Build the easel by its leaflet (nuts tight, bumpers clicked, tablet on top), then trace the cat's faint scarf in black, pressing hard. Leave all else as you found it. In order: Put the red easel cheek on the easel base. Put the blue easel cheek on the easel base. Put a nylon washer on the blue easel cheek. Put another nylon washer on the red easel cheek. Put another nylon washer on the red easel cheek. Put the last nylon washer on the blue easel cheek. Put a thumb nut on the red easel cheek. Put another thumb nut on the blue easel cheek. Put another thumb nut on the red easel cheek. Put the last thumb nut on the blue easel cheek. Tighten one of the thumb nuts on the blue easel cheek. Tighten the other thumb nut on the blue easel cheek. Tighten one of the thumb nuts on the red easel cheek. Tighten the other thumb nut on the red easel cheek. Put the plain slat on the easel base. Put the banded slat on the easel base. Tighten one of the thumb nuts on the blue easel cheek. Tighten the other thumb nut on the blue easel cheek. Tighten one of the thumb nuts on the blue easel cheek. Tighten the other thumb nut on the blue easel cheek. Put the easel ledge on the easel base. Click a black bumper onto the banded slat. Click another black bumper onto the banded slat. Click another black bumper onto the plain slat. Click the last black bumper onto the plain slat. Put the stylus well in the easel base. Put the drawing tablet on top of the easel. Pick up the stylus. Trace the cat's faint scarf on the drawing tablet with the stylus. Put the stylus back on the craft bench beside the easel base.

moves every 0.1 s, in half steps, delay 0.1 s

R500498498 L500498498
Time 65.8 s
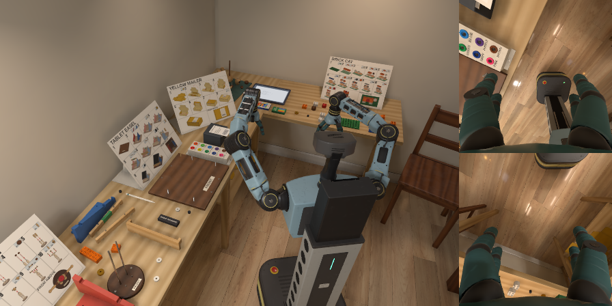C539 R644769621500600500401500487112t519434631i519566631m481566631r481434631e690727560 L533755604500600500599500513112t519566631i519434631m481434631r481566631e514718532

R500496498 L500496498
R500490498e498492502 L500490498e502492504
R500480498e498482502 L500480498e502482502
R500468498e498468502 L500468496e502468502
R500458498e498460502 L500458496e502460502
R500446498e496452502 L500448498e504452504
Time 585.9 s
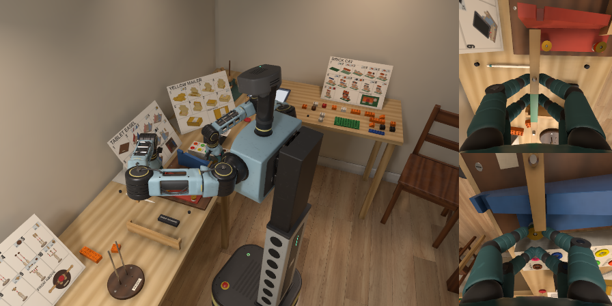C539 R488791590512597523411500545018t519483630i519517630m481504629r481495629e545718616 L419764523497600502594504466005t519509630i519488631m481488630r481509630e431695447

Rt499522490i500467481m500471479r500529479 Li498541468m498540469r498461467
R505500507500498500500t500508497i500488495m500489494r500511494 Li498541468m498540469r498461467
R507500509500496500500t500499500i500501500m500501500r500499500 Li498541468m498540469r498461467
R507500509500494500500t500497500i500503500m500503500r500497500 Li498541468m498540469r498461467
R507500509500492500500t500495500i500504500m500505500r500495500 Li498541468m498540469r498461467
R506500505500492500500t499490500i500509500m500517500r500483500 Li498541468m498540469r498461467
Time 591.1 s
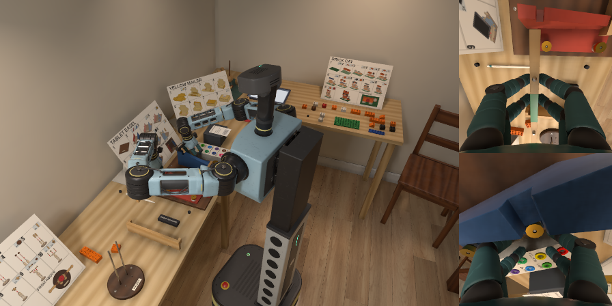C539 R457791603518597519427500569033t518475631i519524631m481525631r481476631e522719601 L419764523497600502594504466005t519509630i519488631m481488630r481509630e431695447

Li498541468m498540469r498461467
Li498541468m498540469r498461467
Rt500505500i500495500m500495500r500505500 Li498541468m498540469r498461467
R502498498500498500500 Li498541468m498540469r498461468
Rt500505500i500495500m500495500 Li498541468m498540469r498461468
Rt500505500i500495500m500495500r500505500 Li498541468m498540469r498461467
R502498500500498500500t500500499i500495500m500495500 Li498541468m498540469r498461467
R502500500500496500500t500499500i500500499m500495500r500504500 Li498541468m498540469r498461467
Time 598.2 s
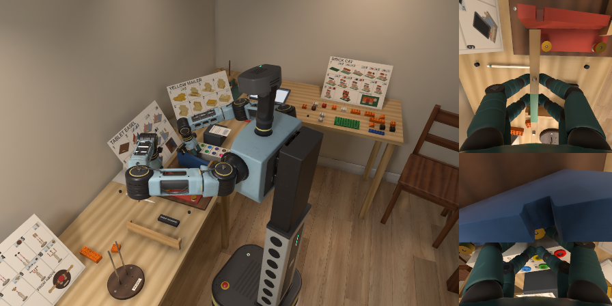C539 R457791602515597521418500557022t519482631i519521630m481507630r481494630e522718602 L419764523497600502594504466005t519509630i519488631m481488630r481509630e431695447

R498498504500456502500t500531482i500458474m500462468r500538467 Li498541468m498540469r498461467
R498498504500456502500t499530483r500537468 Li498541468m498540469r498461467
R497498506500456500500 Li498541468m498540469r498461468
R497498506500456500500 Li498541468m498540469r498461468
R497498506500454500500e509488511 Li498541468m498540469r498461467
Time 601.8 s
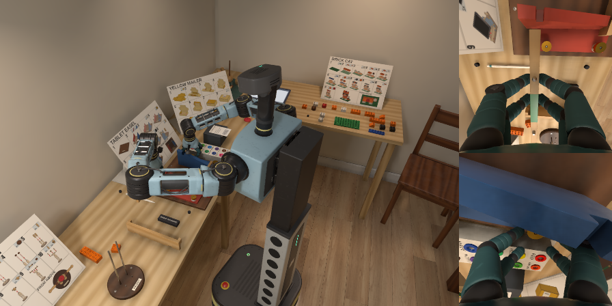C539 R455791603505597525402500519033t519476632i519525631m481526631r481474631e525717604 L419764523497600502594504466005t519509630i519488631m481488630r481509630e431695447

R511498495500564500500m500499500r500501500 Li498541468m498540469r498461468
R511498495500564500500 Li498541468m498540469r498461468
R509498495502564500500e482502482 Li498541468m498540469r498461467
R506498497502552500500 Li498541468m498540469r498461467
Li498541468m498540469r498461468
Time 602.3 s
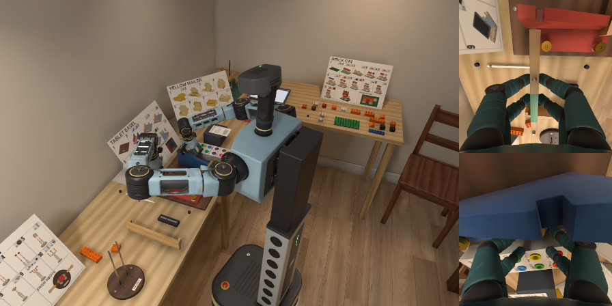C539 R457791603515597521419500558033t519476632i519525631m481525631r481475631e522719602 L419764523497600502594504466005t519509630i519488631m481488630r481509630e431695447

R504498498500512500500 Li498541468m498540469r498461468
Li498541468m498540469r498461467
Li498541468m498540469r498461467
Li498541468m498540469r498461468
Rt500506500i500495500m500495500r500505500 Lt501474484i498541468m498540469r498461468
Li498541468m498540469r498461467
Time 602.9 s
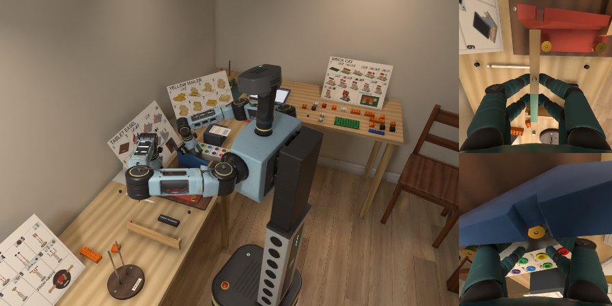C539 R457791602518597519427500569033t519476632i519525631m481525631r481475631e521718601 L419764523497600502594504466005t519509630i519488631m481488630r481509630e431695447

R502500500500498500500t500506500i500495500m500495500r500505500 Li498541468m498540469r498461467
Rt500506500i500495500m500495500r500505500 Li498541468m498540469r498461467
R502500500500496502500t500501499i500499500m500495500r500505500 Li498541468m498540469r498461467
Rm500495500r500505500 Li498541468m498540469r498461467
Ri500500499m500495500r500505500 Li498541468m498540469r498461467
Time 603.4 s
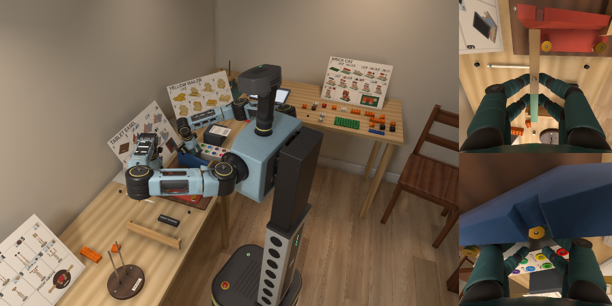C539 R457791602517597519426500568024t519481632i519521632m481517631r481483631e522718601 L419764523497600502594504466005t520509630i519488631m481488630r481509630e431695447

R502498500500498500500m500495500r500505500 Li498541468m498540469r498461467
Rm500495500r500505500 Li498541468m498540469r498461467
R502498500500496500500t499500500m500495500r500505500 Li498541468m498540469r498461467
Rm500495500r500505500 Li498541468m498540469r498461467
R502498500500496500500m500495500r500505500 Li498541468m498540469r498461467
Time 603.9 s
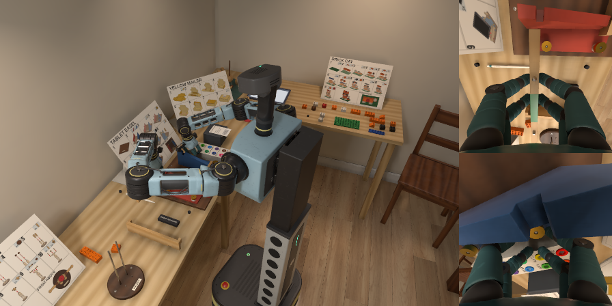C539 R457791602517597519425500566025t519481631i519522631m481510631r481490631e522718601 L419764523497600502594504466005t520509630i519488631m481488630r481509630e431695447

R502498500500494500500m500495500r500505500 Lt499474484i498541468m498540469r498461467
R502498500500482500500t500507498i500490497m500491496r500509496 Li498541468m498540469r498461467
R500498502500470500500t501519492i500473488m500475484r500524484 Li498541468m498540469r498461467
R500498502500460500500t501528485i500460476m500464470r500536470 Li498541468m498540469r498461467
R498498502500456500500t500528484i500458473m500463468r500537468 Li498541468m498540469r498461467
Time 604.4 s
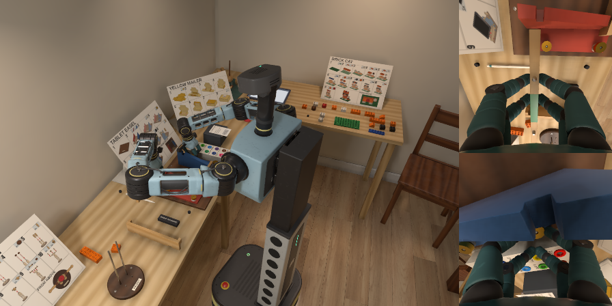C539 R457791603515597521418500557020t519483630i519519630m481505630r481495630e523718602 L419764523497600502594504466005t519509630i519488631m481488630r481509630e431695447

R498498502500456500500t499528485m500463468 Li498541468m498540469r498461467
R496498502500456500500i500458472 Li498541468m498540469r498461467
R496498502500456500500t500527485 Li498541468m498540469r498461467
R496498502500456500500 Li498541468m498540469r498461467
R496498500500456500500 Li498541468m498540469r498461467
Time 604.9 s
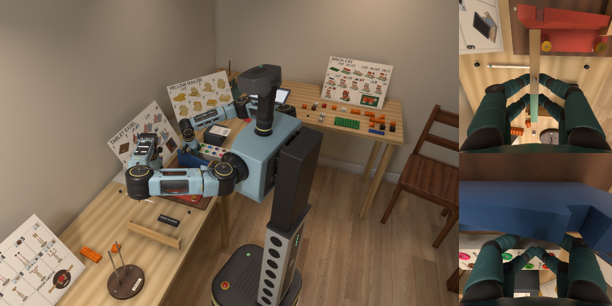C539 R456791603507597525404500528019t518484630i519519630m481505630r481495630e525717604 L419763523497600502594504466005t519509630i519488631m481488630r481509630e431695447

R496498500500456500500e507490509 Li498541468m498540469r498461468
R496498500500456500500 Li498541468m498540469r498461468
R498498500500458500500 Li498541468m498540469r498461467
R498498498500472500500 Li498541468m498540469r498461467
R500498498 Li498541468m498540469r498461467
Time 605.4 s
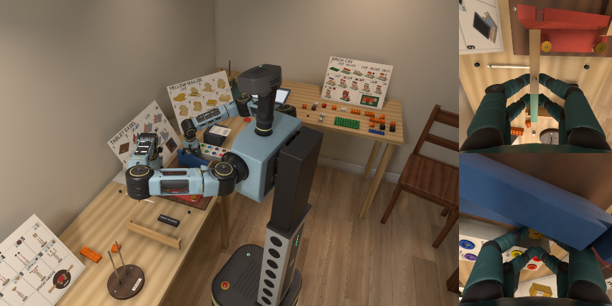C539 R454791604499596526400500496019t519484630i519519630m481505630r481495630e527716606 L419764523497600502594504466005t519509630i519488631m481488630r481509630e431695447

R502498498498496500500 Li498541468m498540469r498461467
Li498541468m498540469r498461468
Li498541468m498540469r498461468
R502498498500500500500t500526487i501459474m500464470r500535471 Li498541468m498540469r498461467
Rt500513495i500478491m500480489r500519489 Li498541468m498540469r498461467
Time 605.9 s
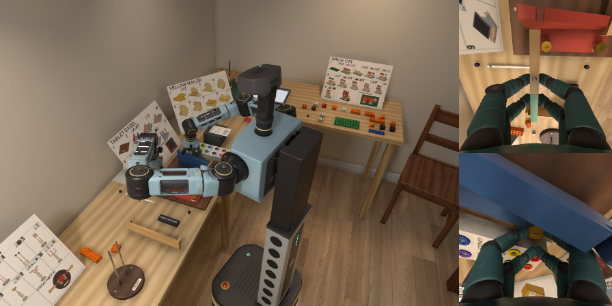C539 R454791603498597526400500492020t519484630i519519630m481505630r481495630e527716607 L419764523497600502594504466005t519509630i519488631m481488630r481509630e431695447

R502498498500504500500t500499500i500501500m500501500r500499500 Li498541468m498540469r498461467
Rt500498500i500502500m500502500r500498500 Li498541469m498540469r498461468
R502498498500506500500t500496500i500504500m500504500r500496500 Li498541469m498540469r498461468
R502498498500506500500t500490500i500510500m500516500r500484500 Li498541468m498540469r498461467
R502500500500506500500t500489500i500510500m500517500r500483500 Li498541468m498540469r498461467
R504500500500506500500t500495500i500504500m500515500r500486500 Li498541468m498540469r498461467
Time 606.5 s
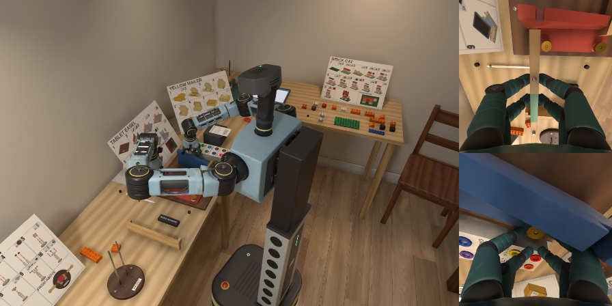C539 R454791603499597526400500496035t519475630i519526631m481514631r481485631e527716606 L419764523497600502594504466005t519509630i519488631m481488630r481509630e431695447

R504500500500506500500t500501500i500498500m500508500r500492500 Li498541469m498540469r498461468
R504496498500506500500t500503501 Li498541469m498540469r498461468
R502494498500506500500 Li498541468m498540469r498461467
R502484500500508500500 Li498541468m498540469r498461467
R504474500500510500500 Li498541468m498540469r498461467
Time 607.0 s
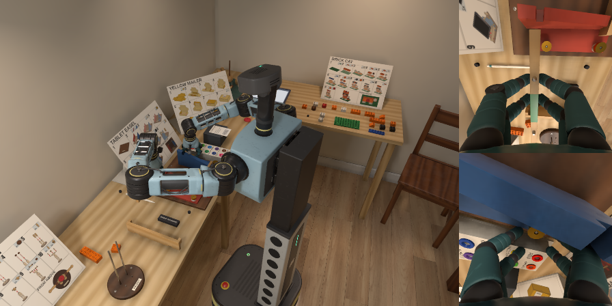C539 R454791603500597526400500500036t519474631i519527631m481525631r481475631e527716606 L419764523497600502594504466005t519509630i519488631m481488630r481509630e431695447

R504460500500512500500 Li498541469m498540469r498461468
R504452498500514500500 Li498541469m498540469r498461468
R504456500500512500500 Li498541468m498540469r498461467
R504472500 Li498541468m498540469r498461467
Li498541468m498540469r498461467
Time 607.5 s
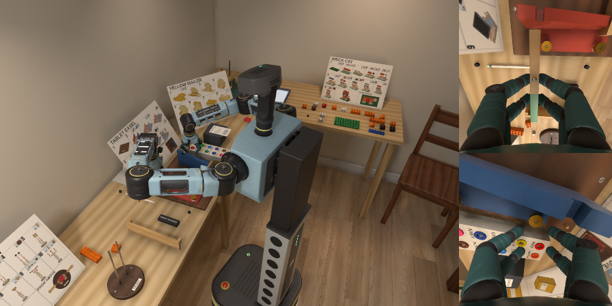C539 R455782603502597525400500509036t519474631i519526631m481525631r481474631e527713607 L419764523497600502594504466005t519509630i519488631m481488630r481509630e431695447

Li498541469m498540469r498461468
Li498541469m498540469r498461468
Li498541468m498540469r498461467
R502492498 Li498541468m498540469r498461467
R502462498 Li498541468m498540469r498461467
R502432498500496500500e501466508 Li498541469m498540469r498461468
R501412494496478500500 Li498541469m498540469r498461468
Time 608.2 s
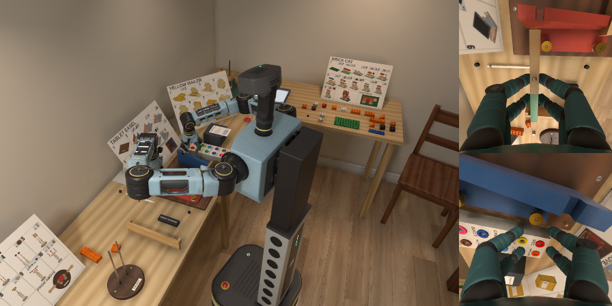C539 R455779603502597526400500509036t519474631i519526631m481525631r481474631e527711608 L419764523497600502594504466005t519509630i519488631m481488630r481509630e431695447

R499414486492458499500 Li498541468m498540469r498461467
R496432480488436499500 Li498541468m498540469r498461467
R494450477484424496500 Li498541468m498540469r498461467
R493466473482416494500 Li498541469m498540469r498461468
R491478469483414492500 Li498541469m498540469r498461468
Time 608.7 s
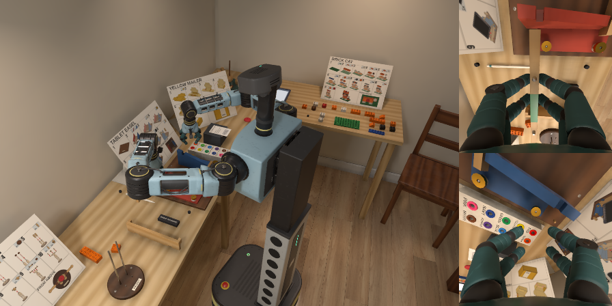C539 R454764600495598518404500472036t519474631i519526631m481525631r481474631e531705611 L419764523497600502594504466005t519509630i519488631m481488630r481509630e431695447

R489488465485414490500e492492495 Li498541468m498540469r498461468
R490494463487414491500 Li498541468m498540469r498461467
R488500461489414489500 Li498541468m498540469r498461467
R486508458489418487500 Li498541469m498540469r498461468
R488528463491432487500 Li498541469m498540469r498461468
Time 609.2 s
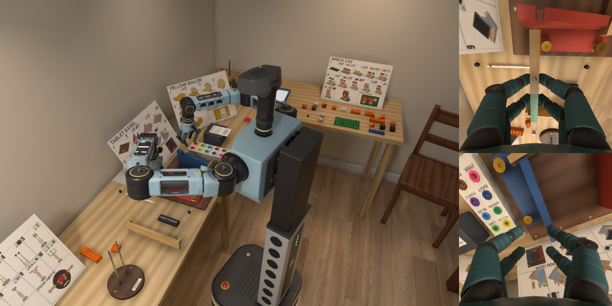C539 R451762593494600505435500424036t519474631i519526631m481525631r481474631e529704610 L419764523497600502594504466005t519509630i519488631m481488630r481509630e431695447

R491540469495450491500 Li498541468m498540469r498461468
R496534482498472496500 Li498541468m498540469r498461468
Li498541468m498540469r498461467
R502504498500496500500 Li498541468m498540469r498461467
Li498541469m498540469r498461468
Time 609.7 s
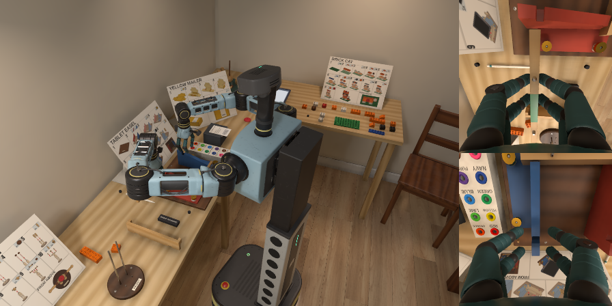C539 R449768587500600500465500406036t519474631i519526631m481525631r481474631e524707606 L419764523497600502594504466005t519509630i519488631m481488630r481509630e431695447

Li498541469m498540469r498461468
Li498541468m498540469r498461468
Li498541468m498540469r498461468
Li498541468m498540469r498461467
Li498541468m498540469r498461467
Rt500501500m500499500 Li498541469m498540469r498461468
R502514498t500505500i500496500m500496500r500504500 Li498541469m498540469r498461468
R502540498 Li498541468m498540469r498461468
R502566500t500505500i500496500m500496500 Li498541468m498540469r498461468
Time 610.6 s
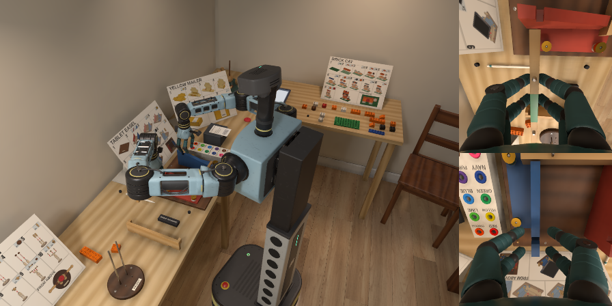C539 R449770587500600500465500406030t519478631i519524631m481523631r481477631e523708606 L419764523497600502594504466005t519509630i519488631m481488630r481509630e431695447

R504578500t500505500i500496500m500496500r500504500 Li498541468m498540469r498461467
R504574500t500505500i500496500m500496500 Li498541468m498540469r498461467
R504560500t500505500i500496500m500496500r500504500e497522490 Li498541469m498540469r498461468
R502540500t500505500i500496500m500496500r500504500 Li498541469m498540469r498461468
Rt500503500i500496501m500496501r500504501 Li498541468m498540469r498461468
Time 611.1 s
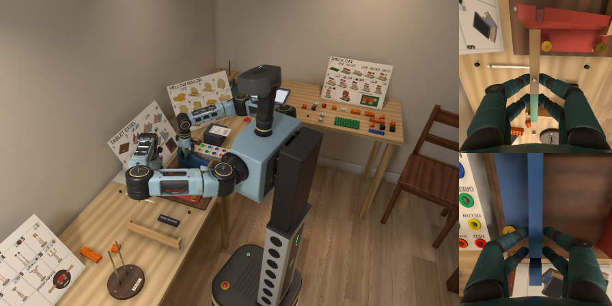C539 R449785587500600500465500406017t519485631i519518631m481517631r481482630e523714604 L419763523497600502594504466005t519509630i519488631m481488630r481509630e431695447

R502506498t500499500i500496501m500496501r500504501 Li498541468m498540469r498461468
Ri500496500m500501500r500504500 Li498541468m498540469r498461468
Rt500502499i500499499m500498499r500501499 Li498541469m498540469r498461468
Rt500515494i500482492m500480491r500519492 Li498541469m498540469r498461468
R504498504500502500500t500525487i500467480m500465479r500534480 Li498541468m498540469r498461468
R507498511500504500500t500531482i500458470m500458469r500541470 Li498541468m498540469r498461468
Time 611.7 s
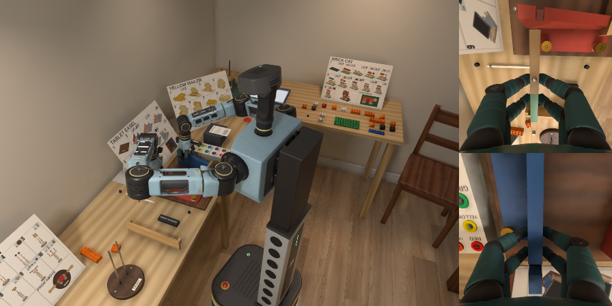C539 R449786587500600500465500406013t519486631i519515631m481514631r481486631e523714603 L419764523497600502594504466005t519509630i519488631m481488630r481509630e431695447

R507498513t500529482 Li498541468m498540469r498461468
Rt500528483m500458469r500539471 Li498541469m498540469r498461468
R507496511r500538472 Li498541469m498540469r498461468
Li498541468m498540469r498461468
Li498541468m498540469r498461468
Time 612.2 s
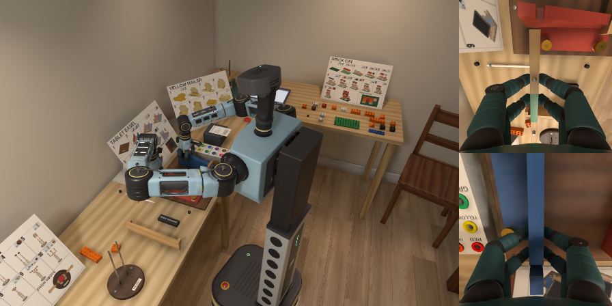C539 R449786587500600500464500407011t519488630i519515631m481515631r481488630e523715604 L419764523497600502594504466005t519509630i519488631m481488630r481509630e431695447

Li498541468m498540469r498461468
Li498541469m498540469r498461468
Li498541469m498540469r498461468
Li498541468m498540469r498461468
Li498541468m498540469r498461468
Li498541468m498540469r498461468
R508496517 Li498541469m498540469r498461468
R510496521 Li498541469m498540469r498461468
Li498541468m498540469r498461468
R510496521502502500500 Li498541468m498540469r498461468
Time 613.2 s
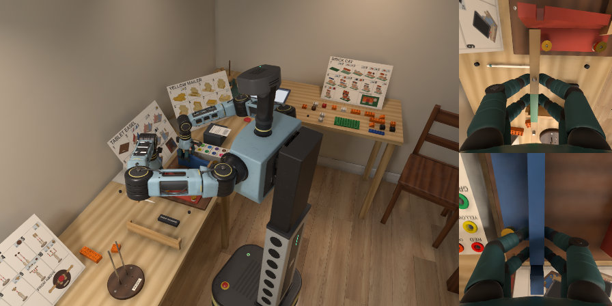C539 R449786588500600499464499407011t519488630i519515631m481515631r481488630e524715604 L419764523497600502594504466005t519509630i519488631m481488630r481509630e431695447

Li498541468m498540469r498461468
Li498541469m498540469r498461468
Li498541469m498540469r498461468
Li498541468m498540469r498461468
Li498541468m498540469r498461468
Li498541468m498540469r498461468
Li498541469m498540469r498461468
Li498541469m498540469r498461468
R510496521 Li498541468m498540469r498461468
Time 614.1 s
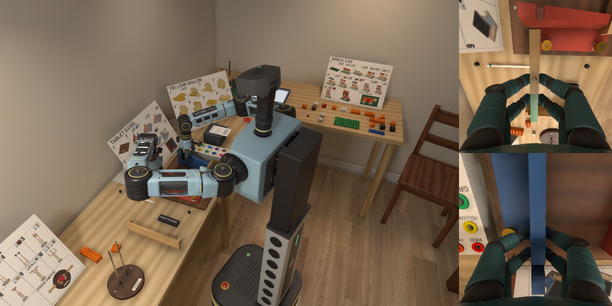C539 R449786588499600499464499407011t519489629i519516631m481516631r481489630e524715605 L419764523497600502594504466005t519509630i519488631m481488630r481509630e431695448

R512496525 Li498541468m498540469r498461468
R513496527 Li498541468m498540469r498461468
Li498541469m498540469r498461468
Li498541469m498540469r498461468
Li498541468m498540469r498461468
Li498541468m498540469r498461468
Li498541468m498540469r498461468
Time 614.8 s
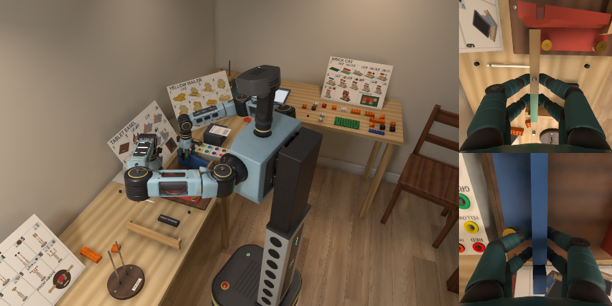C539 R450786588499600498464498407011t519491629i519518632m481518632r481491629e525715605 L419764523497600502594504466005t519509630i519488631m481488630r481509630e431695448

Li498541469m498540469r498461468
Li498541469m498540469r498461468
Li498541468m498540469r498461468
Li498541468m498540469r498461468
R512498525 Li498541468m498540469r498461468
R513498527504504498500 Li498541469m498540469r498461468
R513498531504506498500 Li498541469m498540469r498461468
R515498534504508498500 Li498541468m498540469r498461468
R515498534504508498500t500523485i500454468m500453467 Li498541468m498540469r498461468
R515498534 Li498541468m498540469r498461468
Li498541468m498540469r498461467
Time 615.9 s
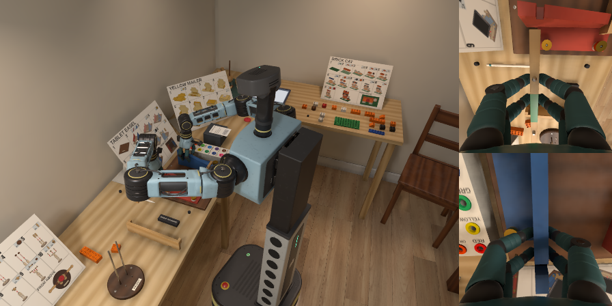C539 R450786589499600498462498408011t519493628i519520632m481521632r481494628e525715606 L419764522497600502594504466005t519509630i519488631m481488630r481509630e431695448

Li498541469m498540469r498461468
Li498541469m498540469r498461468
Lt500474485i498541468m498540469r498461468
Li498541468m498540469r498461468
Li498541468m498540469r498461467
Li498541468m498540469r498461467
Li498541468m498540469r498461467
Li498541468m498540469r498461468
R510500523506500499500 Li498541468m498540469r498461468
R505500511506494499500 Li498541468m498540469r498461467
R502500500506492499500 Li498541468m498540469r498461467
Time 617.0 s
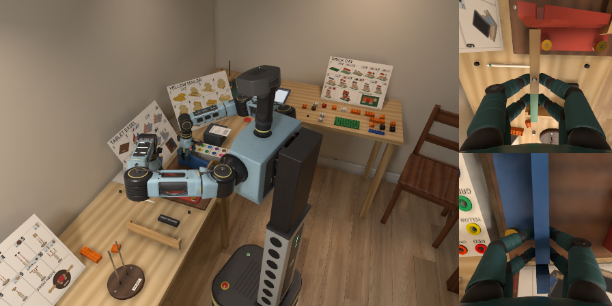C539 R450786589499600498463498407011t519494628i519521632m481522632r481494628e525715605 L419764523497600502594504466005t520509630i519488631m481488630r481509630e431695448

R499500494 Lt500474484i498541468m498540469r498461468
R499498492 Li498541468m498540469r498461468
R501498492 Li498541468m498540469r498461467
Li498541468m498540469r498461467
Ri500455469m500455468r500535472 Li498541468m498540469r498461467
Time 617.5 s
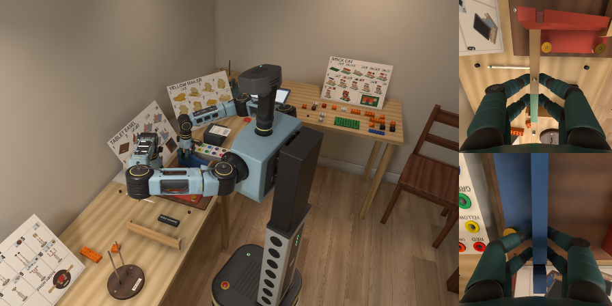C539 R450786588499600499464499407011t519491628i519518632m481518632r481491629e524715604 L419764524497600502594504465005t520509630i519488631m481488630r481509630e431695448

Li498541469m498540469r498461468
Ri500457470m500456470 Li498541469m498540469r498461468
Li498541468m498540469r498461467
R500500496 Li498541468m498540469r498461467
Li498541468m498540469r498461467
Li498541469m498540469r498461468
R502498498500500500500 Li498541469m498540469r498461468
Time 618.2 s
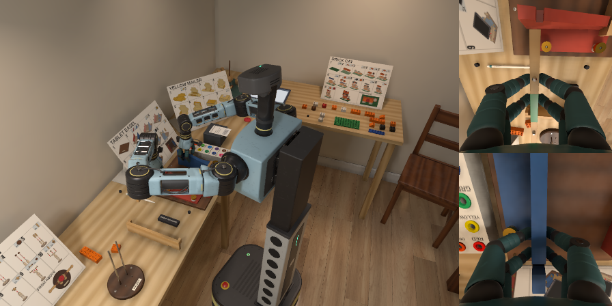C539 R450786588499600500465500406011t519491628i519518632m481518632r481491629e523715604 L419763523497600502594504466005t520509630i519488631m481488630r481509630e431695447

Li498541468m498540469r498461467
Li498541468m498540469r498461467
Li498541468m498540469r498461467
R502498498500500500500 Li498541469m498540469r498461468
Rt500525484i500457471r500536471 Li498541469m498540469r498461468
Li498541468m498540469r498461467
